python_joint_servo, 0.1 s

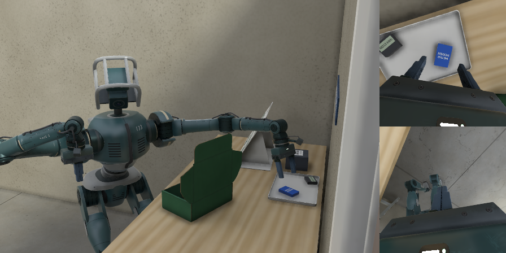R joints 116 71 -83 129 117 -108 63, 301 -271 169, 1 0 -100, 0 -100 0, 0. L joints 98 63 -88 54 88 -81 0, 562 566 93, 31 3 -95, 14 -99 1, 78. Torso joints 247. Base. Camera 1664 -602 768, -82 50 -28, 52 85 -1
right.servo_j([2.027, 1.237, -1.457, 2.259, 2.043, -1.881, 1.108])
right.gripper.move(0.000)
left.servo_j([1.706, 1.095, -1.538, 0.950, 1.542, -1.418, -0.006])
left.gripper.move(0.078)
torso.move(0.247)
base.move(0.000, 0.000, 0.000)

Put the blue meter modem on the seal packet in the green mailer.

right.gripper.move(0.005)
left.servo_j([1.703, 1.080, -1.538, 0.932, 1.536, -1.408, -0.010])
